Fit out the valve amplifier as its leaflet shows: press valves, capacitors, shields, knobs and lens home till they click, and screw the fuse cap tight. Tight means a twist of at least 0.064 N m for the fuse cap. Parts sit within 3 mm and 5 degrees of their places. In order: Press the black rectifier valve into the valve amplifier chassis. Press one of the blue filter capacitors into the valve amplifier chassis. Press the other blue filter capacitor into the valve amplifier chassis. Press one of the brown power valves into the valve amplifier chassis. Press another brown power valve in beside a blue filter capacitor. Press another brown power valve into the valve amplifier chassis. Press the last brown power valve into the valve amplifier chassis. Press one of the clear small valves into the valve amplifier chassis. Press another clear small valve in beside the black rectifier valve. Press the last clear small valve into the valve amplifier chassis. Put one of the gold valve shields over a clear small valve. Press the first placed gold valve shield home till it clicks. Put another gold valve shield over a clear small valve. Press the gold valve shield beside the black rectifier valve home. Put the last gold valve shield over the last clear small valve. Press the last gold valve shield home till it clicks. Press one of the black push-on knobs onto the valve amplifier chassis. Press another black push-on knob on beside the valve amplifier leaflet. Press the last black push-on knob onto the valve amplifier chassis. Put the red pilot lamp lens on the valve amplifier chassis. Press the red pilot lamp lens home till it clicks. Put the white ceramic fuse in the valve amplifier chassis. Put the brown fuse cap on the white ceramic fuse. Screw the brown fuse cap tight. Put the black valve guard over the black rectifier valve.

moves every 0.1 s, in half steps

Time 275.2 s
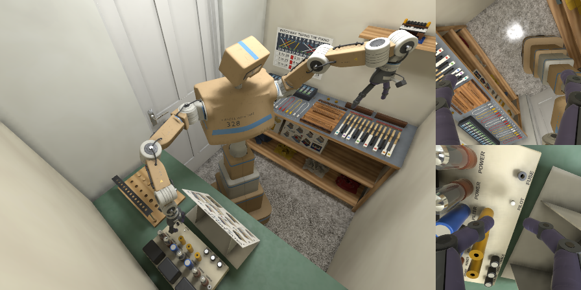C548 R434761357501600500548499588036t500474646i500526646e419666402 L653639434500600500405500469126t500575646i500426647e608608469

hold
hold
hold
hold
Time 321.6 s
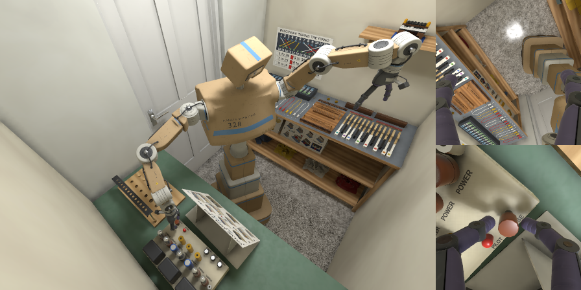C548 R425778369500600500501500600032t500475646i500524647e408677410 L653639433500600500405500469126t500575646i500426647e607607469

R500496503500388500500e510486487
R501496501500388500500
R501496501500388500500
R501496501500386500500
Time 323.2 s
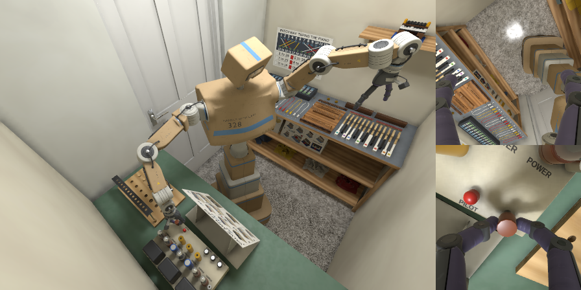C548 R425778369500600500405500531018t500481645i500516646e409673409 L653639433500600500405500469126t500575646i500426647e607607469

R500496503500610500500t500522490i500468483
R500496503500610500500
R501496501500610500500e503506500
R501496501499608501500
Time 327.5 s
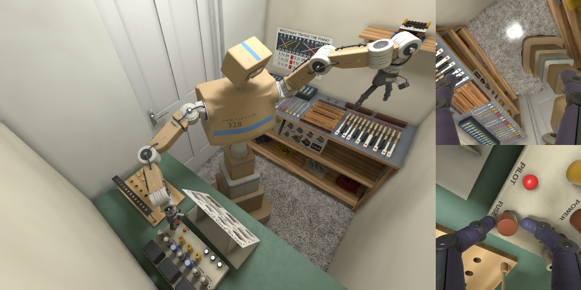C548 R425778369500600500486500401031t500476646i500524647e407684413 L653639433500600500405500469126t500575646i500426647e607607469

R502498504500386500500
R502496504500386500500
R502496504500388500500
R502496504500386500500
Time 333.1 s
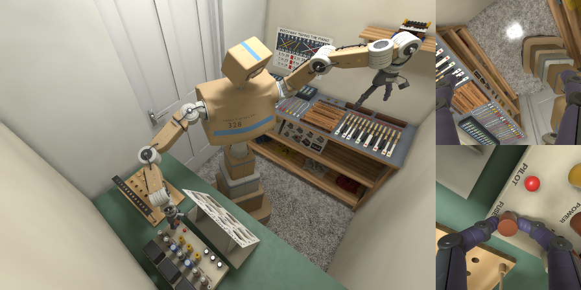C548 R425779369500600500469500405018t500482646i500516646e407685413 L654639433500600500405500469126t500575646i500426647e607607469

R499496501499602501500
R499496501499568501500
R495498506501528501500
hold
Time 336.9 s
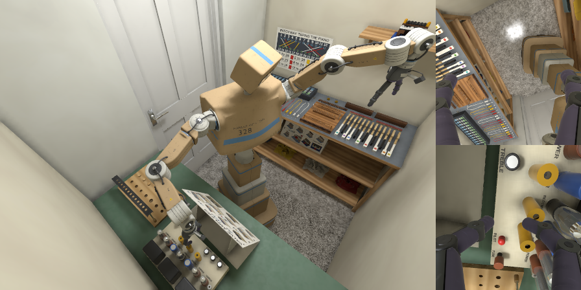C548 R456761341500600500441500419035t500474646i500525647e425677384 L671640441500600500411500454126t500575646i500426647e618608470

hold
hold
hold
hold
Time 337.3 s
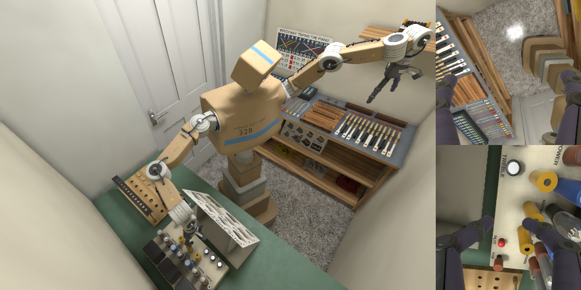C548 R455761342500600500442500419035t500474646i500525647e427677382 L669638444501600499411500454126t500575646i500426647e618606471

hold
hold
hold
hold
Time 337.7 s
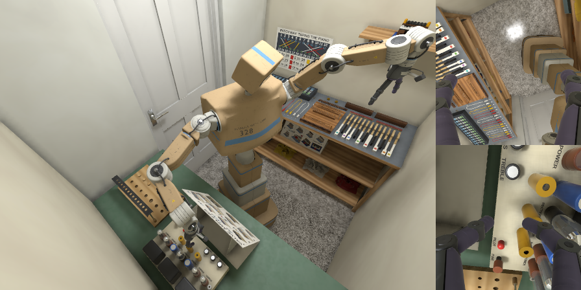C548 R456761341500600500442500419035t500474646i500525647e427677382 L670639443500600500411500454126t500575646i500426647e618607471

hold
hold
R492496513
R482496529e476488515
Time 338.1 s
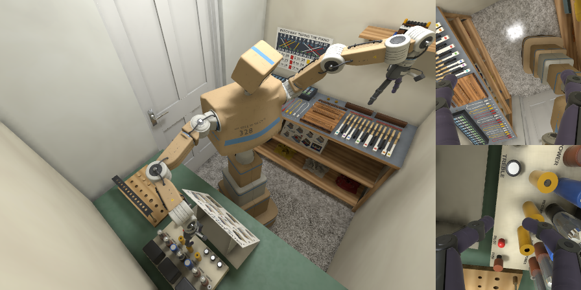C548 R455761342500600500441500419035t500474646i500525647e426677383 L670639443500600500411500454126t500575646i500426647e618607471

R460496553500502500500e454480535
R441494572t500494500i500506500
R430494583500502500500t500491500i500510500
R425496584500504500500t500492500
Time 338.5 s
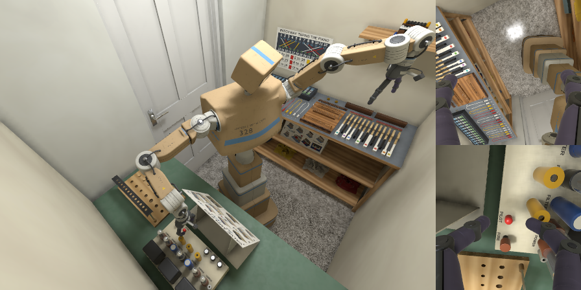C548 R443761356500600499440499420048t500467646i500532647e414672393 L670639443500600500411500454126t500575646i500426647e618607471

R423496583
R420494583502502499500
R419494579502502499500
R415496577502504499500
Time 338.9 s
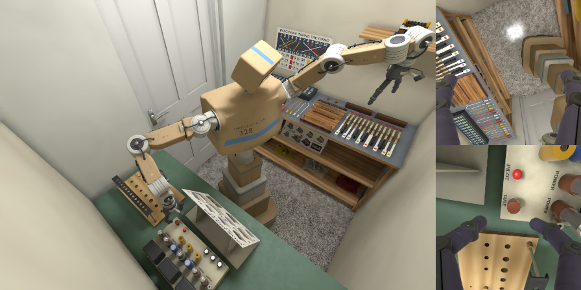C548 R425760373500600500439500421053t500465646i500535646e403663410 L670639443500600500411500454126t500575646i500426647e619607471

R414496572e474462575
R413494571500502500500
R411494567500502500500
R408496564500504500500
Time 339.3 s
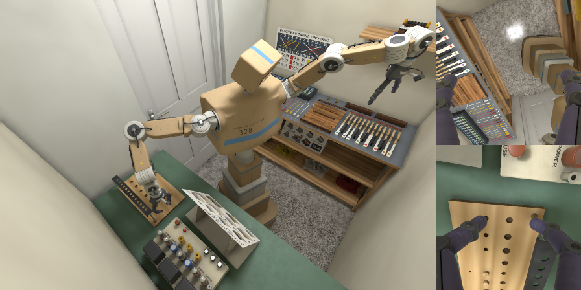C548 R407760386500600500437500422053t500465646i500535646e398655425 L670639443500600500411500454126t500575646i500426647e619607470

R404496562
R403494561500504500500
R405494557
R403496553
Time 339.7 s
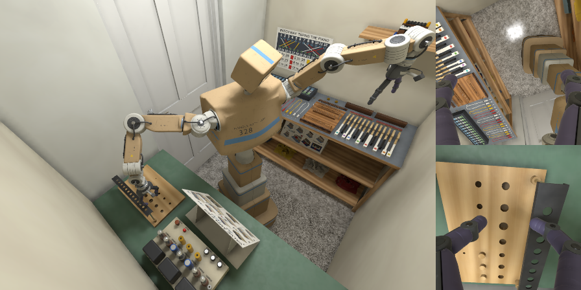C548 R386760398500600500436501424053t500465646i500535646e398650434 L670639443500600500411500454126t500575646i500426647e619607470

R399496551498502501500
R401494547498504501500
R401494545
R409496539501502502500
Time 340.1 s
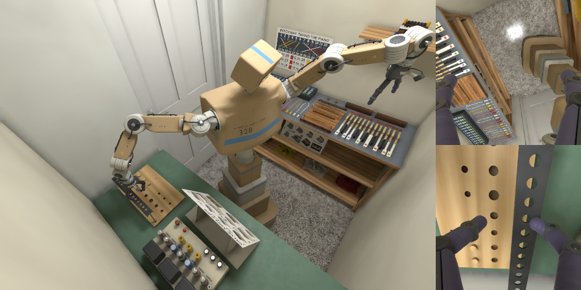C548 R365759407501600500434500425053t500465646i500535646e398651436 L670639443500600500411500454126t500575646i500426647e619607470

R423496531
R437496523500502503500
R458496517
R476496511
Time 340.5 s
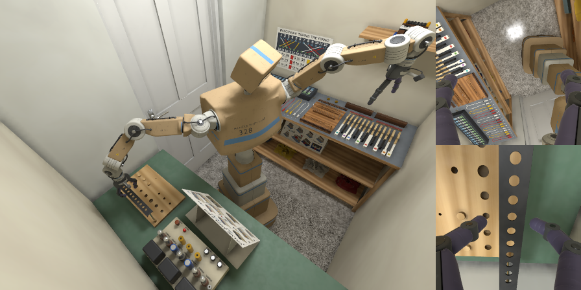C548 R353759411500600500433500425054t500465646i500535646e397656432 L670639443500600500411500454126t500575646i500426647e619607470

R490496507
hold
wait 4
R502498503
hold
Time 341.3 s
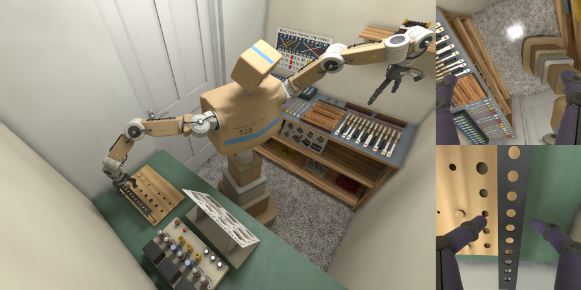C548 R353759411500600500433500425054t500465646i500535646e397656432 L670639443500600500411500454126t500575646i500426647e619607470

hold
R501498502
hold
R501498502
R500508500
R500518497
R500526497
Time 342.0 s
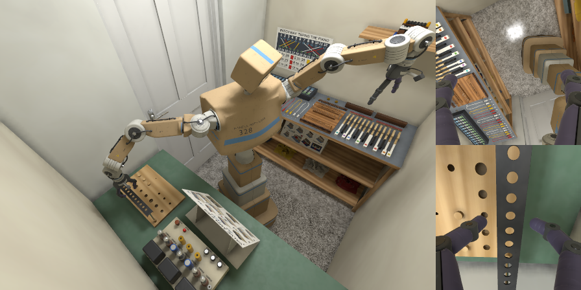C548 R353761410500600500433500425054t500465646i500535646e397658431 L670639443500600500411500454126t500575646i500426647e619607470

R500530497t500505500i500495500
R500524500500500500500
R501514502t500505500i500495500
R501506504t500505500i500495500
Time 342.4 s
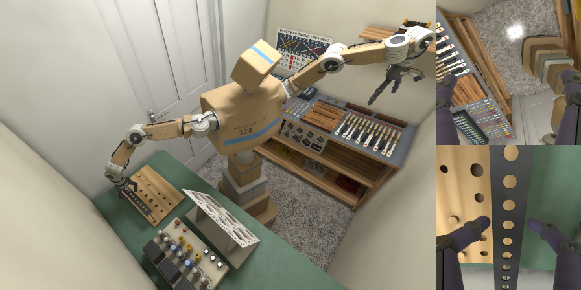C548 R352767410500600500433500425045t500469646i500531647e397663429 L670639443500600500411500454126t500575646i500426647e619607470

Rt500505500i500495500
Rt500505500i500495500
Rt500505500i500499500
Rt500509497i500486496
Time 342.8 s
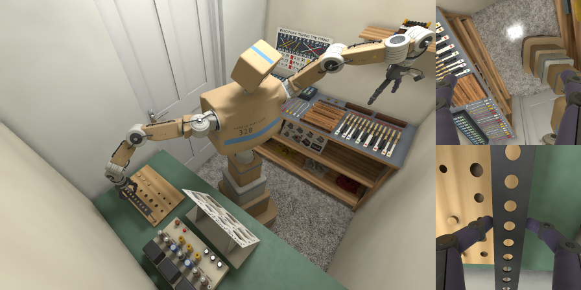C548 R352767410500600500433500425037t500475646i500528647e397663429 L670639443500600500411500454126t500575646i500426647e619607470

Rt500518493i500472489
R501494502t500525489i500461482
R501482502
R502468503t500525490
R502454506
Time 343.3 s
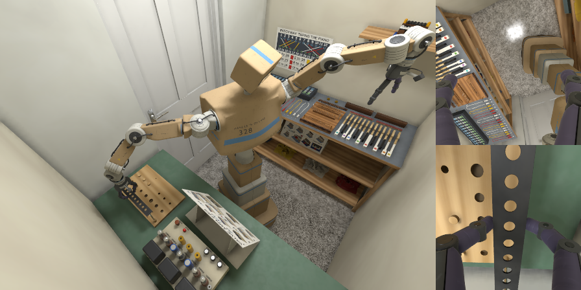C548 R353765410500600500433500425033t500476645i500526646e397661430 L670639443500600500411500454126t500575646i500426647e619607470

R501446504
R500454503
R501470502
R501484502
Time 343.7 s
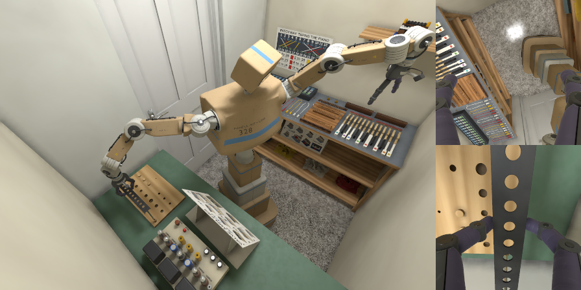C548 R352757410500600500433500425033t500476645i500526646e397655431 L670639443500600500411500454126t500575646i500426647e619607470

hold
hold
R502496503
hold
R502488503 L501490504
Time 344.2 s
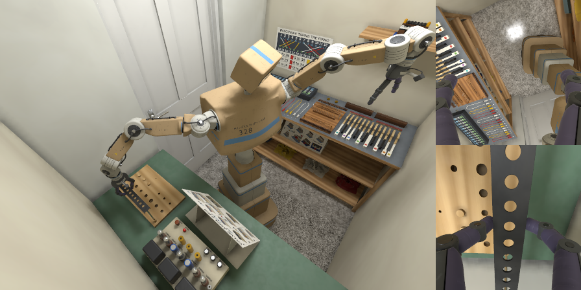C548 R353756410500600500433500425033t500476645i500526646e397655432 L670639443500600500411500454126t500575646i500426647e619607470

R502474503e500488503 L501478504e500482500
R501460504e498476504 L501462504e500464500
R500448503e498464501 L501450504e502456499
R500446503e500458500 L501448504e503460498
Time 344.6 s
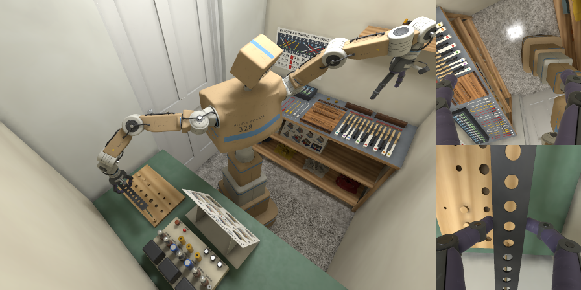C548 R352748410500600500433500425033t500476645i500526646e397650433 L670631443500600500411500454126t500575646i500426647e619602470

R501444502e500458500 L502448503e503460498
R502450503e500460500 L504452505e502458499
R502452503e499462498 L502456503e499456498
R501452504e499460498 L501454504e497454500
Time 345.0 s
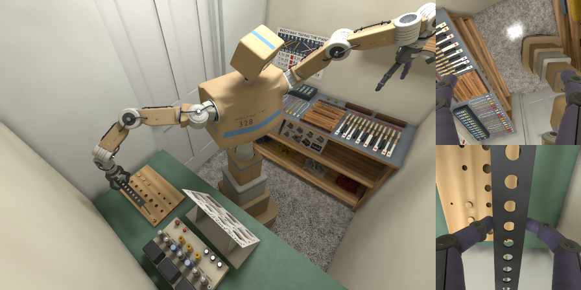C548 R353738410500600500433500425033t500476645i500526646e397641433 L670621443500600500411500454126t500575646i500426647e620593470

R500450503e499460498 L501454504e499456498
R502452503e499462498 L501456504e499456498
R502454503e499462498 L502456503e499456498
R502454503e499462498 L502456503e497454500
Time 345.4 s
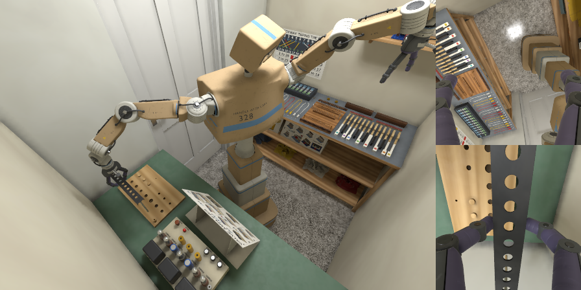C548 R352729410500600500433500425033t500476645i500526646e397632434 L670612443500600500411500454126t500575646i500426647e620584470

R502462503e499470496 L501466504e493452500
R502478503 L501480504e493468500
R501490502 Le497488500
L501498504
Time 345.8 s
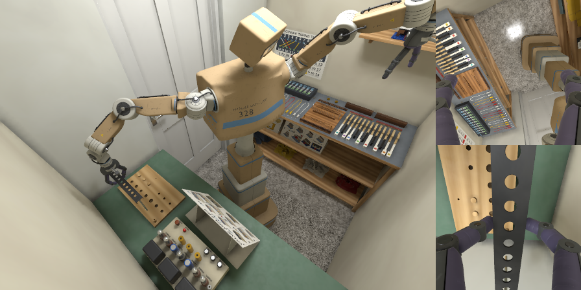C548 R352726410500600500433500425033t500476645i500526646e397628434 L670609443500600500411500454126t500575646i500426647e619577471

hold
hold
R502494503
R510494500500492500500
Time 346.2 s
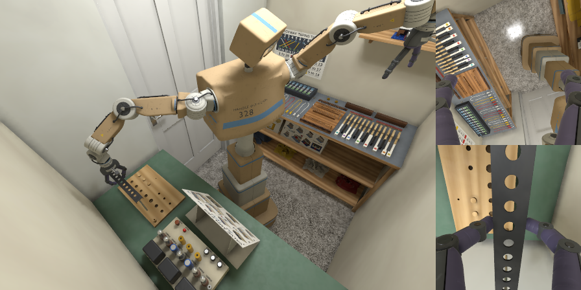C548 R353726410500600500434500425033t500476645i500526646e397628434 L670609443500600500411500454126t500575646i500426647e619577471

R520494493500484500500
R534492485500474500500
R546492478499464498500
R551492474499460498500
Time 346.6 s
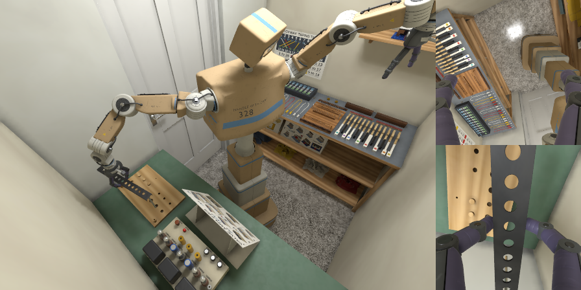C548 R360726406500600500451500413033t500476645i500526646e397625435 L670609443500600500411500454126t500575646i500426647e619577471

R549492475500460500500
R549494475500460500500
R548494474499460498500
R547494472499460498500
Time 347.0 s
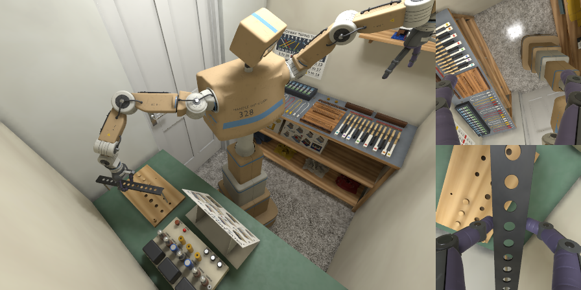C548 R370725400500600500478500403033t500476645i500526646e397621435 L670609443500600500411500454126t500575646i500426647e619577471

R547492472500460500500
R547492472500460500500
R545492474499460498500
R544494472499460498500
